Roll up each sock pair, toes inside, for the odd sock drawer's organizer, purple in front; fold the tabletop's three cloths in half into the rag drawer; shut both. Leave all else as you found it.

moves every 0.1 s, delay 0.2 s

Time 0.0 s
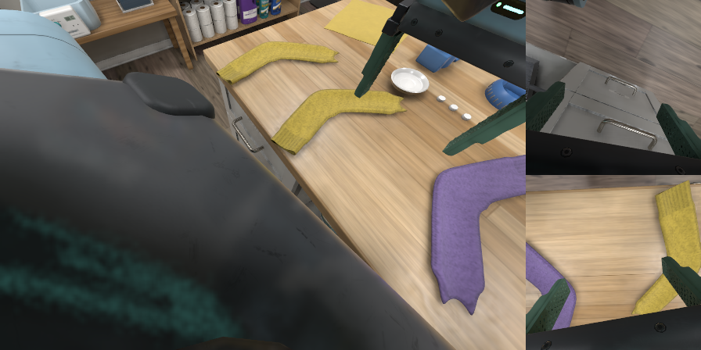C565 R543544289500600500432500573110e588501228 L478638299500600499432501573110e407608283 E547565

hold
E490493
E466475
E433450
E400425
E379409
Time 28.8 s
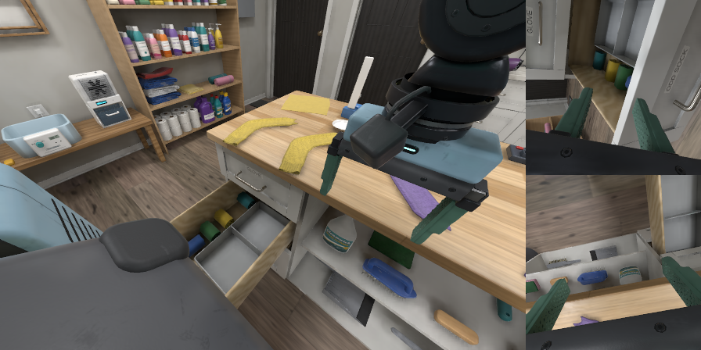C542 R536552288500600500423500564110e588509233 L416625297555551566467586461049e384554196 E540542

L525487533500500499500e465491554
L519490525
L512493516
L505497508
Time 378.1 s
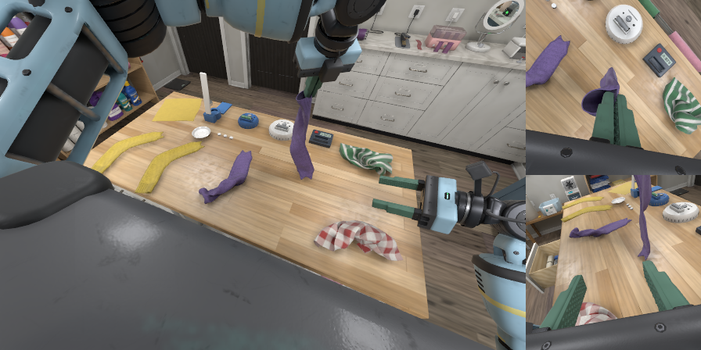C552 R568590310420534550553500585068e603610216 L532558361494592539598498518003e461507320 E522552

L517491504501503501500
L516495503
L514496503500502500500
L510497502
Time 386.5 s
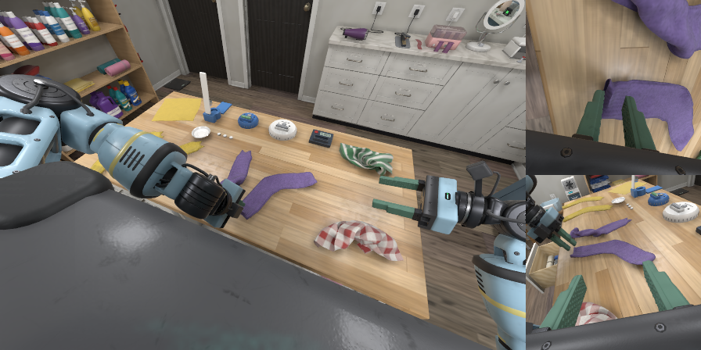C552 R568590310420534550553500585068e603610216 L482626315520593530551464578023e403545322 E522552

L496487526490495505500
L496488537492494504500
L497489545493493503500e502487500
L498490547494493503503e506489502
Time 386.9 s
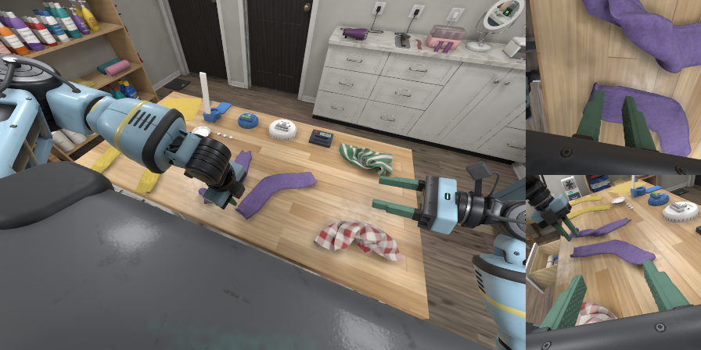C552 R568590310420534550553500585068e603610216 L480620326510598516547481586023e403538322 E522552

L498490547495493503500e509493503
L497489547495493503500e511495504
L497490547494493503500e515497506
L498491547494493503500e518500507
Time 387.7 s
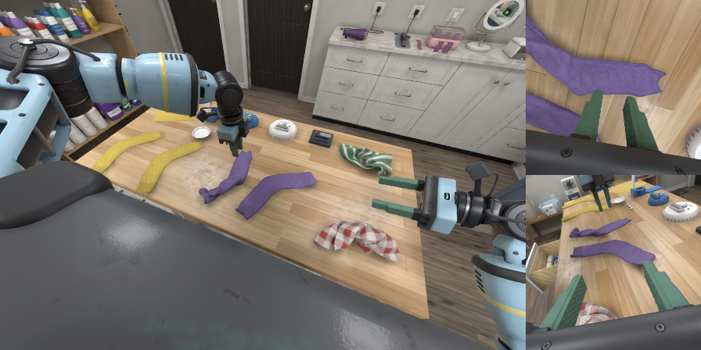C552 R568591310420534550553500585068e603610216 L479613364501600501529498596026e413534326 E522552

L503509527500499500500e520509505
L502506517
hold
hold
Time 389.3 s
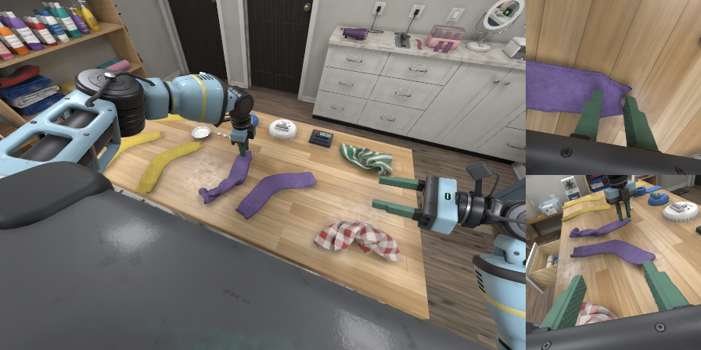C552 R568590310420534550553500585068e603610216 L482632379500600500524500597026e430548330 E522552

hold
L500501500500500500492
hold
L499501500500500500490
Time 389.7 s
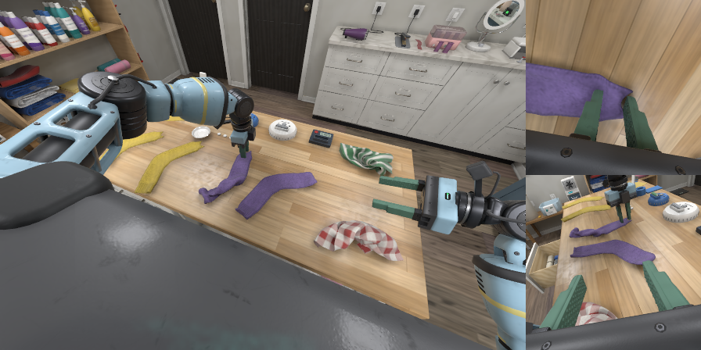C552 R568590310420534550553500585068e603610216 L482633379500600500524500597022e430549330 E522552

hold
L498501501500500500495
hold
L498501501500500500495
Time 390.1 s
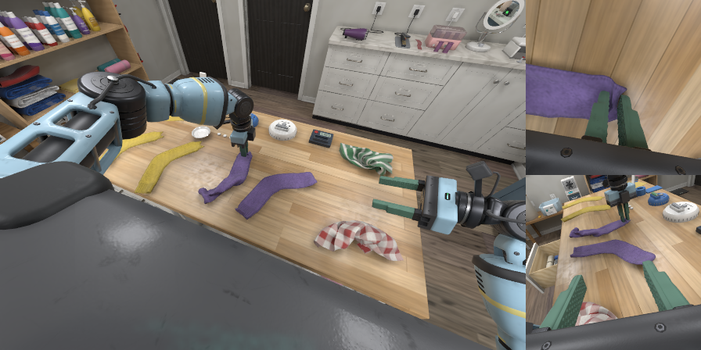C552 R568590310420534550553500585068e603610216 L482633380500600500524500597004e430549330 E522552

hold
L498501500
hold
hold
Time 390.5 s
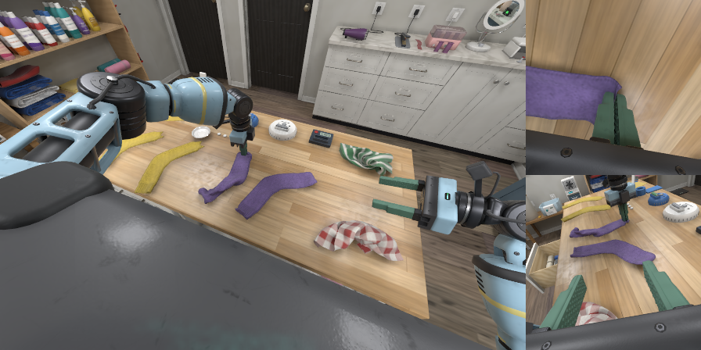C552 R568590310420534550553500585068e603610216 L481633380500600500524500597002e430549330 E522552

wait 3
L500498499
L499494498500499499500e497493500
L499488497500499498500
L500482496500499497500
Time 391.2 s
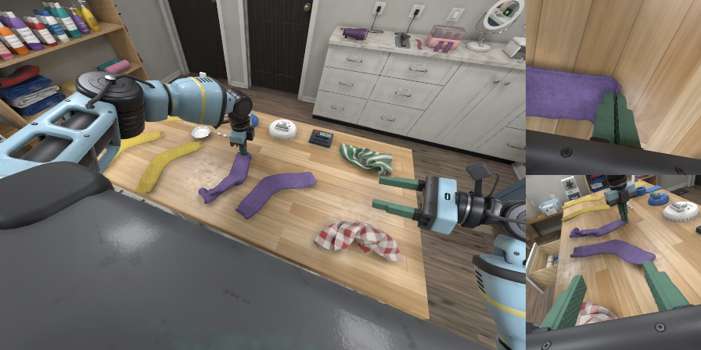C552 R568590310420534550553500585068e603610216 L481632379501600500524500597002e429548330 E522552

L499480494499498497500
L499478494499497497500
L499478492500496497500
L498477490500493497500
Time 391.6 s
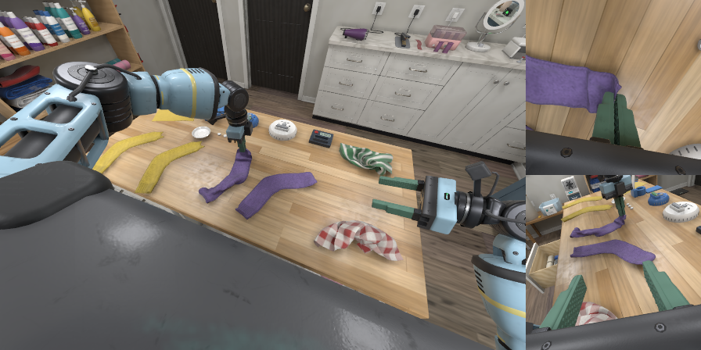C552 R568591310420534550553500585068e603610216 L481624377505600499521500598002e423543329 E522552

L497476489500489496500e481484495
L497475487500486496500
L497475486501485496500
L496475485501484497500
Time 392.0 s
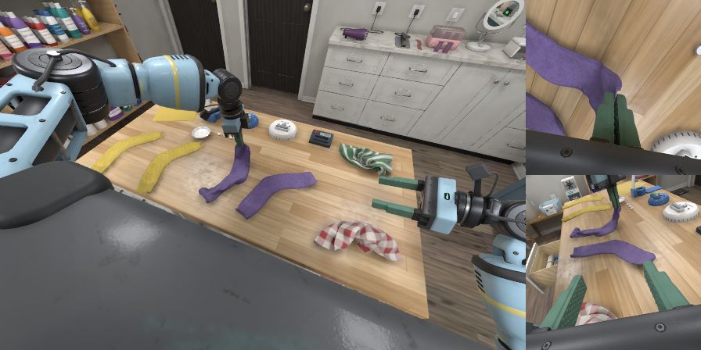C552 R568591310420534550553500585068e603610216 L480614372510599501506498600002e415537327 E522552

L496475485501483497500
L496475486500483496500
L496475486500484496500
L496475486501484496500e483487490
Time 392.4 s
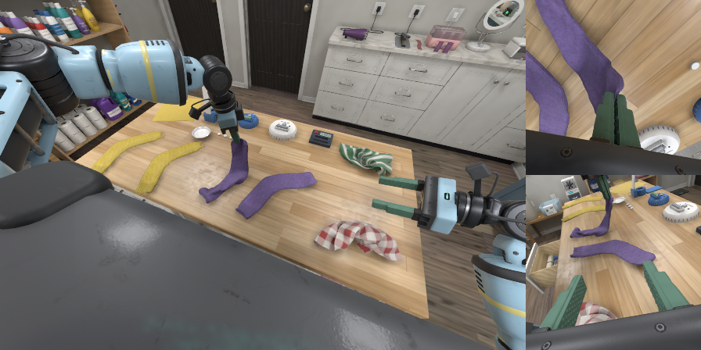C552 R568591310420534550553500585068e603610216 L478603366515599506480497598002e405532323 E522552

L496475486501484496500
L496475486501484497500
L497475486501484497500
L497477486501484497500
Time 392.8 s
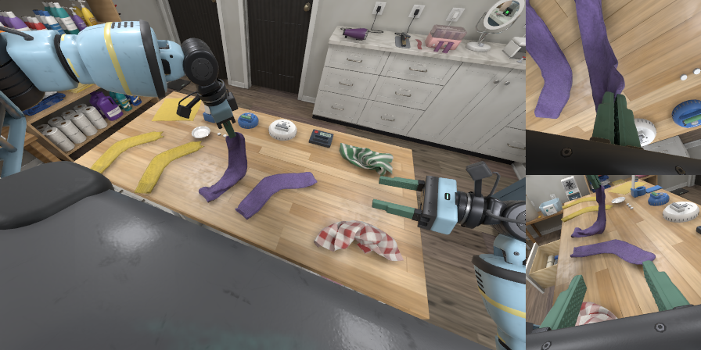C552 R568590310420534550553500585068e603610216 L476591360518598512457497590002e398527318 E522552

L499479486501483496500
L500480486502483497500
L500481485502484497500
L501481485502484497500e495490494
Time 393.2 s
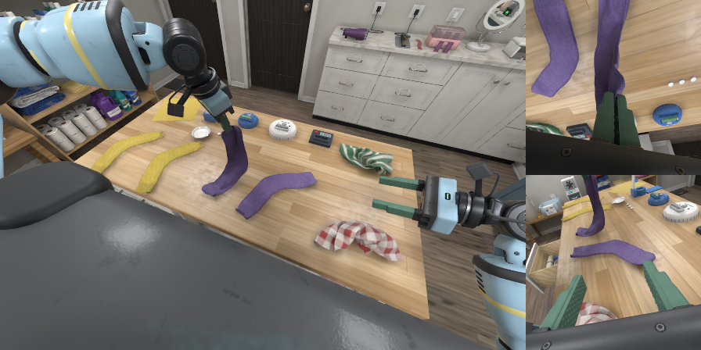C552 R568590310420534550553500585068e603610216 L476583354519596518438498579002e394525315 E522552

L501482486503484497500e497490495
L501482486503484497500e498489494
L500482485502483497500
L500481485502483497500
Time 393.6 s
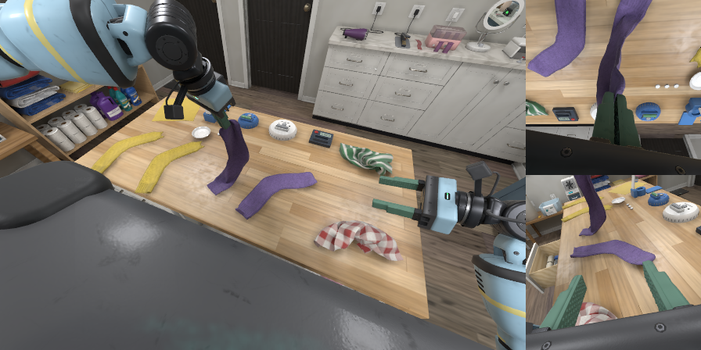C552 R568590310420534550553500585068e603610216 L476575348518595527421497562002e392521313 E522552

L501481485503484497500
L501482485503484497500
L500481485502483497500
L500482485502483498500
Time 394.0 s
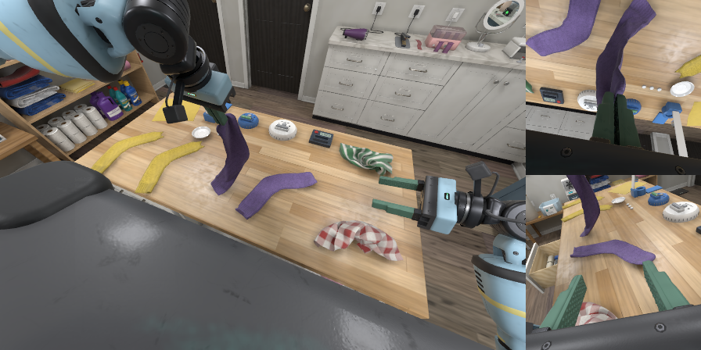C552 R568591310420534550553500585068e603610216 L476565341514592536407500537002e392516311 E522552

L500482485502484498500
L501482485502484497500
L501484485502483497500e509482497
L502486486502483497500e511481497
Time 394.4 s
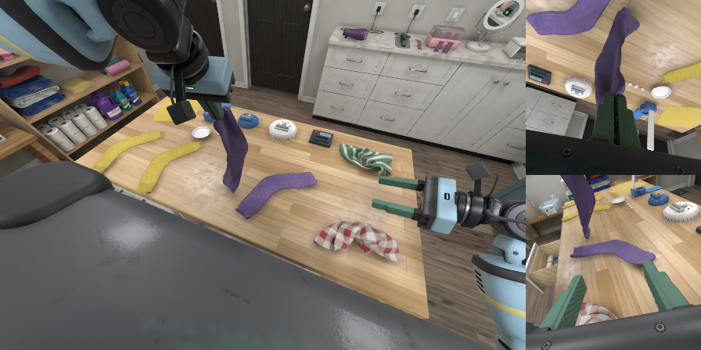C552 R568591310420534550553500585068e603610216 L476557334508591541401502513002e395510310 E522552

L502489486502484498500
L503491487501484498500
L504492487501483498500
L504493487501483498500
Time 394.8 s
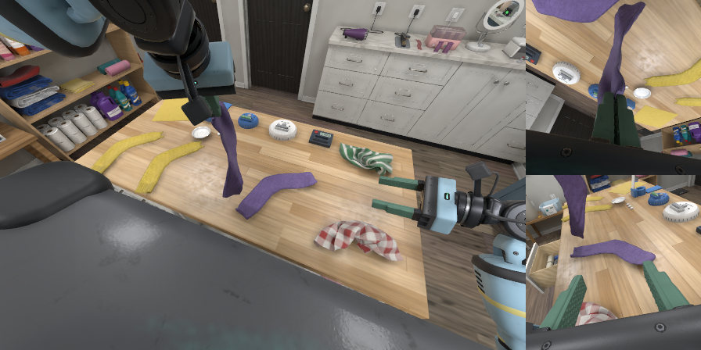C552 R568590310420534550553500585068e603610216 L477552328500589545401506489002e400503309 E522552

L504493487501484498500
L504493487501484497500
L503493487501484497500e515483494
L503494488501485498500e515484495
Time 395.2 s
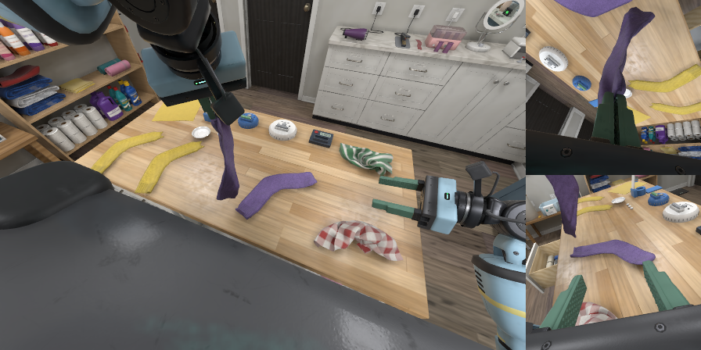C552 R568590310420534550553500585068e603610216 L479549323493589546406509467002e405498309 E522552

L503495491500489499500
L502497494500493499500
hold
L500500499500499500500
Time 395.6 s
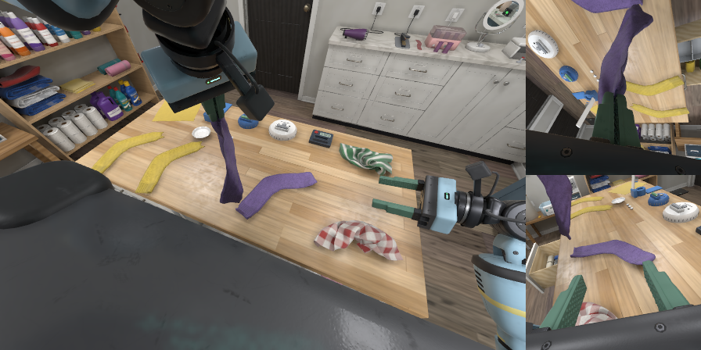C552 R568591310420534550553500585068e603610216 L480547319486588545415512449002e412492308 E522552

hold
hold
hold
hold
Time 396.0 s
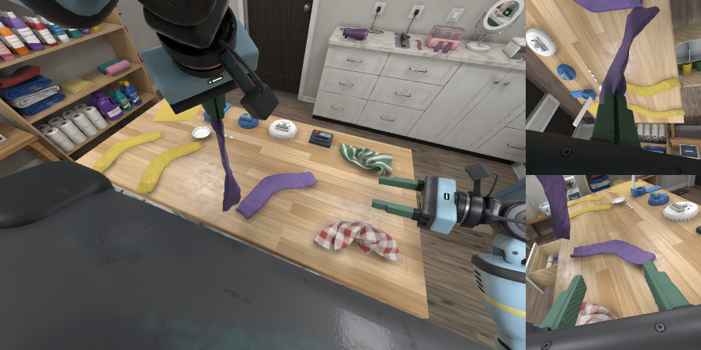C552 R568591310420534550553500585068e603610216 L480547318485588545415512448002e412491307 E522552

hold
hold
hold
hold
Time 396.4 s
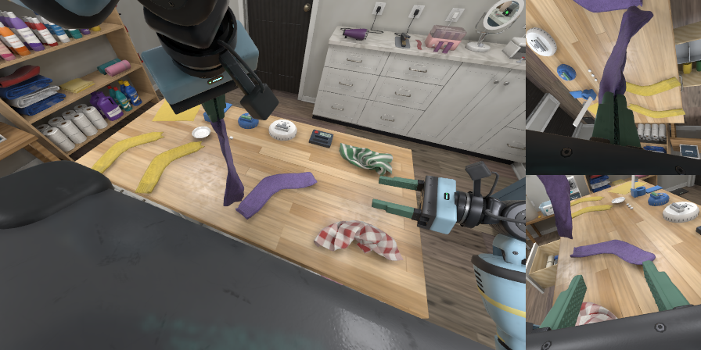C552 R568591310420534550553500585068e603610216 L480547318485588545415512448002e412491307 E522552

hold
hold
hold
hold
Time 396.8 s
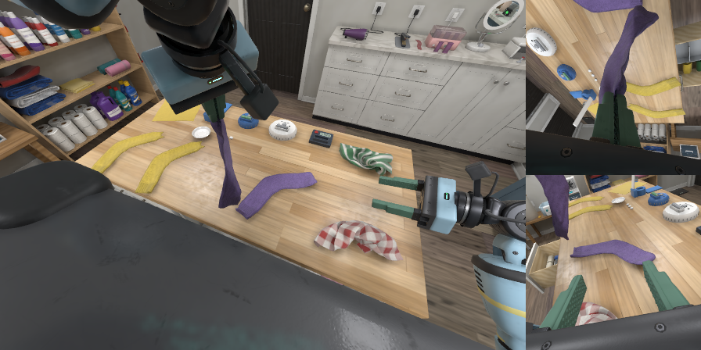C552 R568591310420534550553500585068e603610216 L480547318485588545415512448002e412491307 E522552

hold
hold
hold
hold
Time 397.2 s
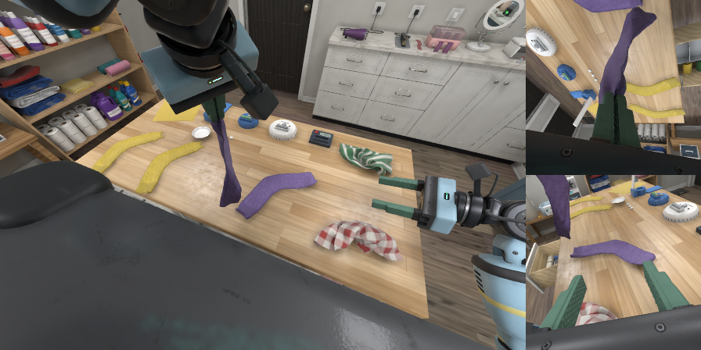C552 R568591310420534550553500585068e603610216 L480547318485588545415512448002e412491307 E522552

hold
hold
hold
hold
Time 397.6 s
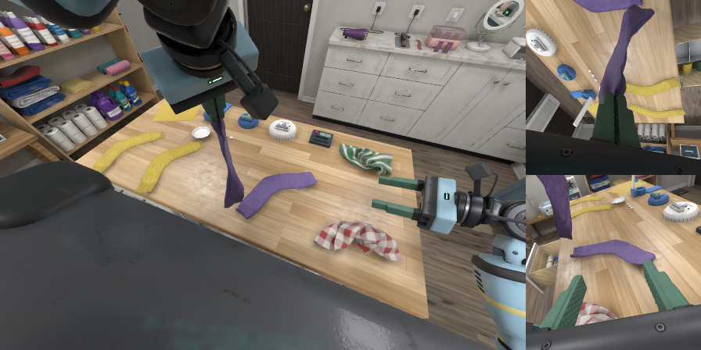C552 R568591310420534550553500585068e603610216 L480547318485588545415512448002e412491307 E522552

hold
hold
hold
hold
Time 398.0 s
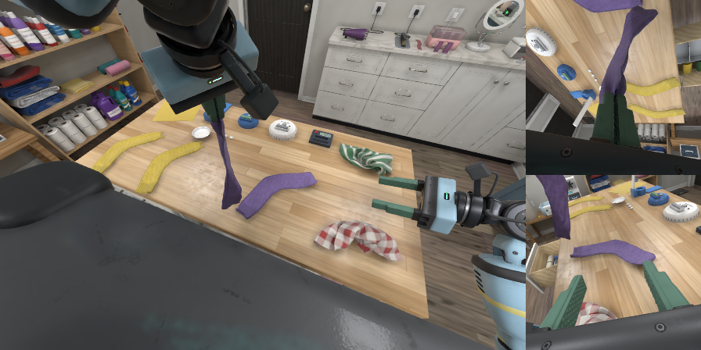C552 R568591310420534550553500585068e603610216 L480547318485588545415512448002e412491307 E522552

hold
hold
hold
hold
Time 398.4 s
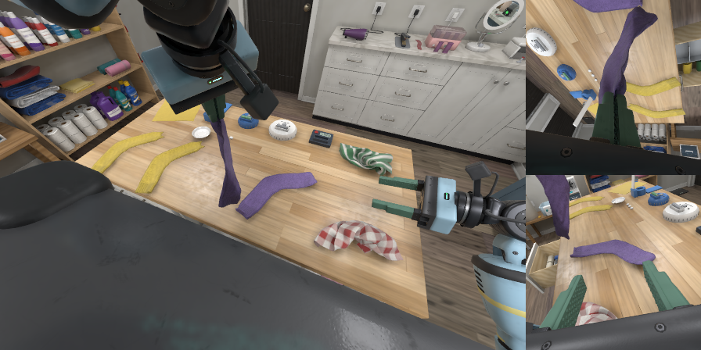C552 R568591310420534550553500585068e603610216 L480547318485588545415512448002e412491307 E522552

hold
hold
hold
hold
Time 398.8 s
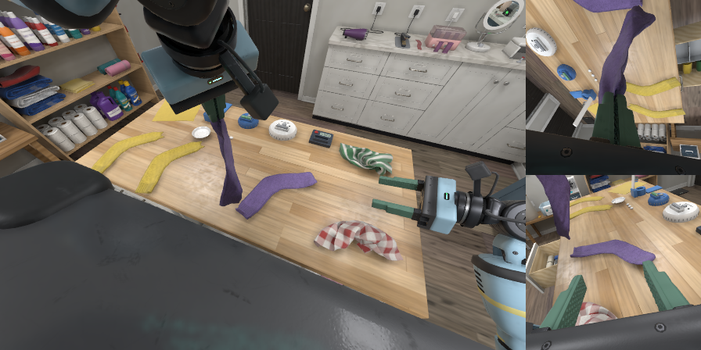C552 R568591310420534550553500585068e603610216 L480547318485588545415512448002e412491307 E522552

hold
hold
hold
hold
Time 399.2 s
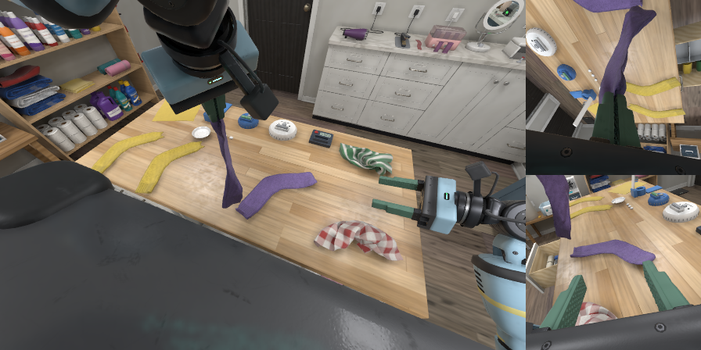C552 R568591310420534550553500585068e603610216 L480547318485588545415512448002e412491307 E522552

hold
L500500500499499501500
L501501500497498502500
L501502500495497504500
L502503500493496506500
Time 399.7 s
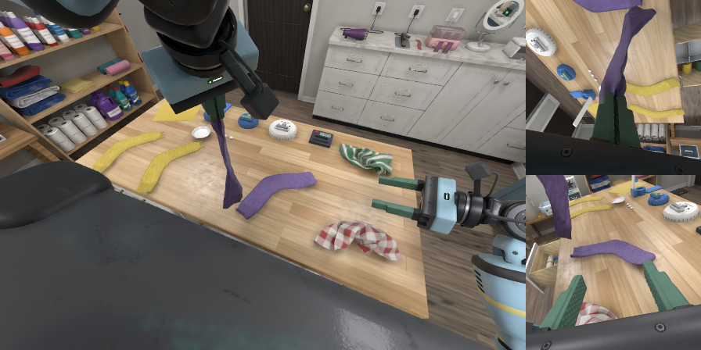C552 R568591310420534550553500585068e603610216 L480547318485589544415511448002e413491308 E522552

L502503501492496507500
L502502500492495507500
L502502500491495508500
L502502500491495508500
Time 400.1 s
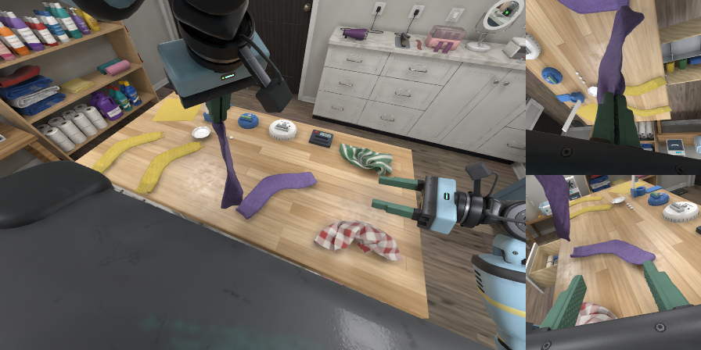C552 R568591310420534550553500585068e603610216 L481548319474591533418497442002e420491310 E522552

L503503500491495508500
L503503500491495508500
L502502500491495508500
L502502500491495507500
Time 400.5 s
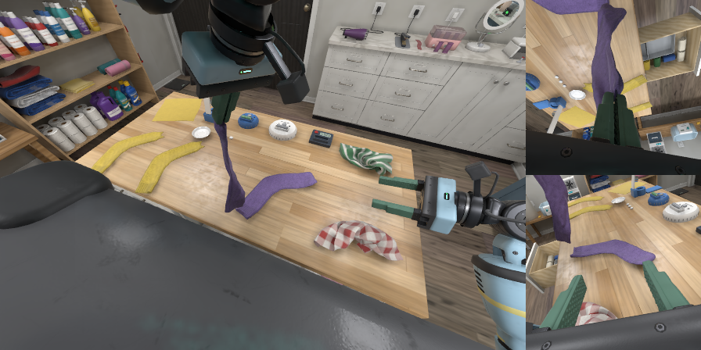C552 R568591310420534550553500585068e603610216 L482549318463591520423482438002e425492312 E522552

L502502500492496507500e516501502
L503502500491496508500e518497499
L503501500491495508500e519496498
L503500500492495508500
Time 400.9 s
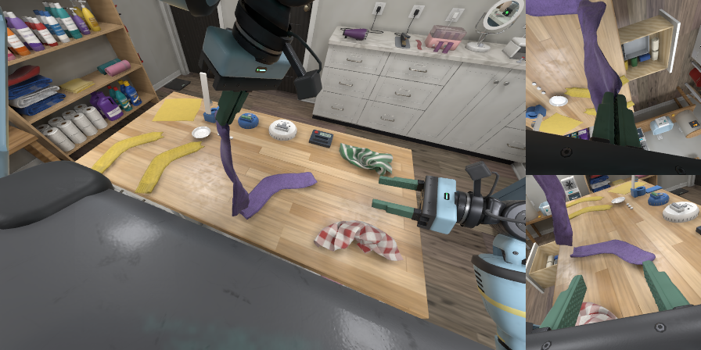C552 R568590310420534550553500585068e603610215 L483550318451587503432463437002e434492313 E522552

L502501500492495507500
L502502500492496506500
L502501500494497505500e511503502
L501500500496498504500
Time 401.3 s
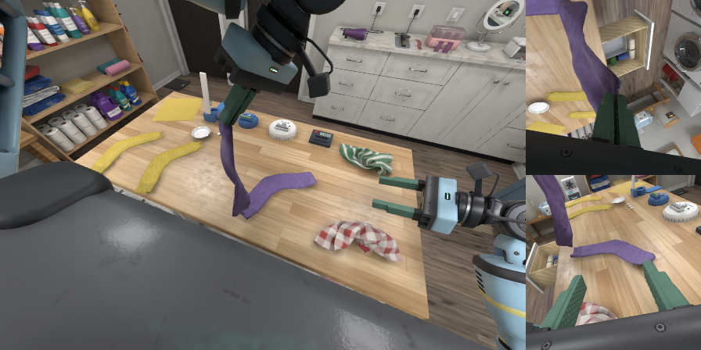C552 R568590310420534550553500585068e603610216 L484550318442581490440450437002e440493314 E522552

hold
L500501500
hold
hold
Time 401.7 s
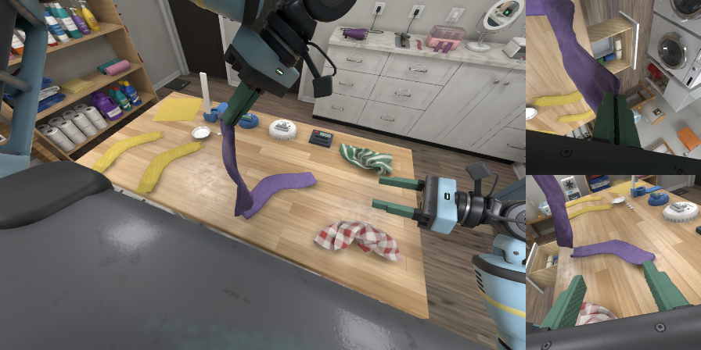C552 R568591310420534550553500585068e603610216 L485550318438577483445443439002e443494315 E522552

hold
hold
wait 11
L500500500501498500500
L499500499502496500500
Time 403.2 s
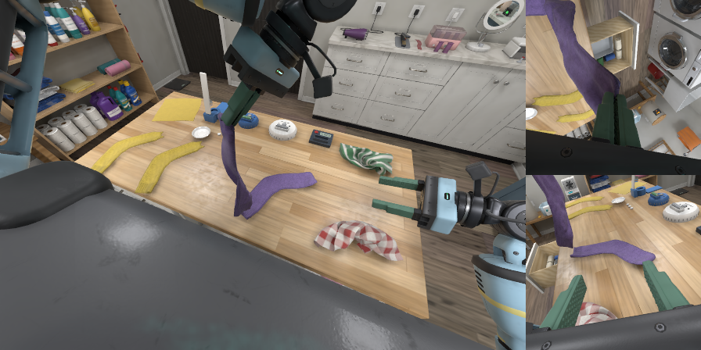C552 R568590310420534550553500585068e603610216 L485550318438577483445443439002e443494315 E522552

L498500499504494501500
L498501499505492501500
L498501499506490501500
L497501499507489501500
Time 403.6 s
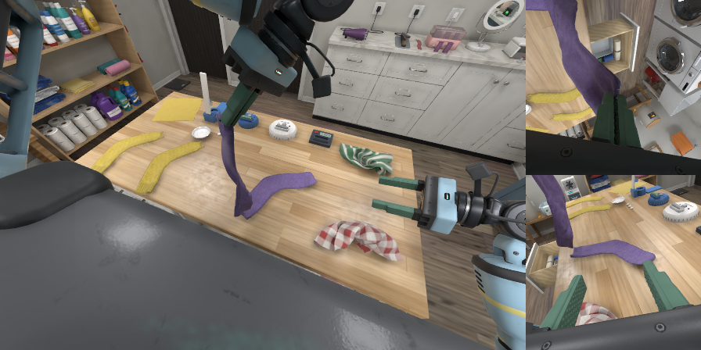C552 R568590310420534550553500585068e603610216 L484551318439577482451446432002e443493314 E522552

L497501499507489501500
L497501499507489501500
L497501499507489501500
L497501499507489501500e497493494
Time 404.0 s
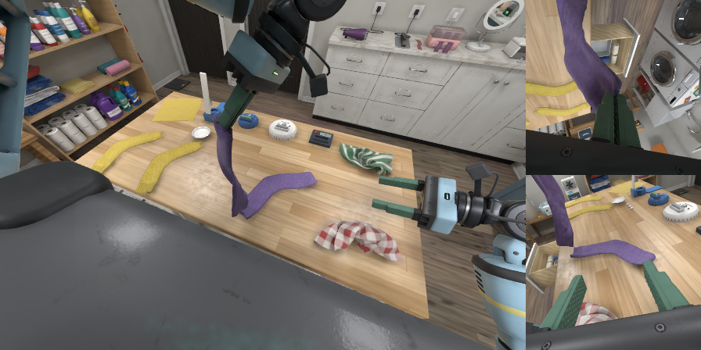C552 R568591310420534550553500585068e603610216 L483551318441578480465453419002e441491313 E522552

L497501499507489501500
L497501499507488501500
L498501500507489501500
L497501500507489501500
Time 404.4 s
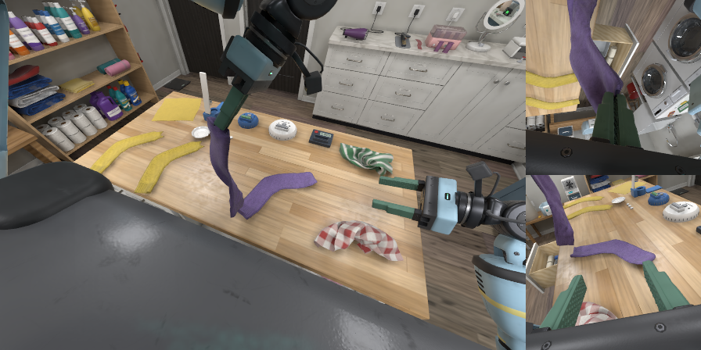C552 R568590310420534550553500585068e603610216 L482551317444580479480462410002e439488311 E522552

L497501499507489501500
L497501499507489501500
L498501499506490501500
L498501499506491501500
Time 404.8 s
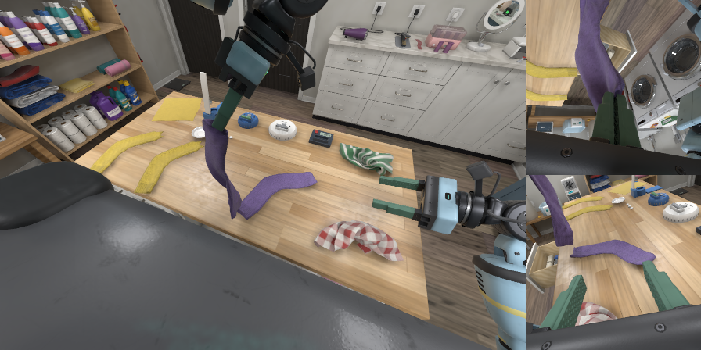C552 R568590310420534550553500585068e603610216 L480552317445581478494470405002e438487309 E522552

L498501500505493501500
L499500500503495500500
L500500500501497500500
hold
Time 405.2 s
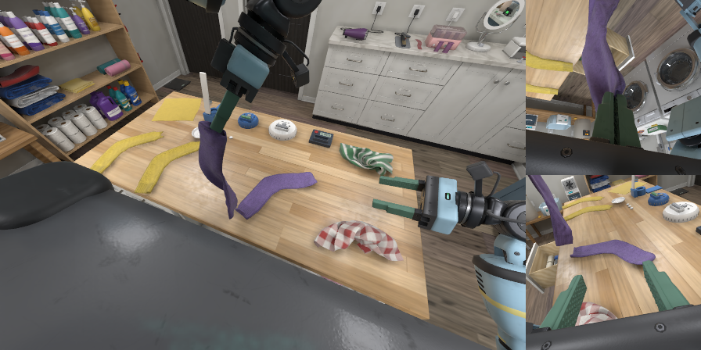C552 R568590310420534550553500585068e603610216 L480552317447582478507478403002e437485308 E522552

hold
hold
hold
hold
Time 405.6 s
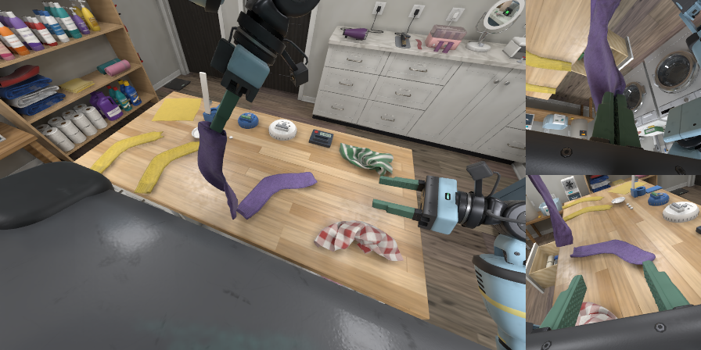C552 R568590310420534550553500585068e603610216 L480552317447582477508478403002e437485308 E522552

hold
hold
hold
hold
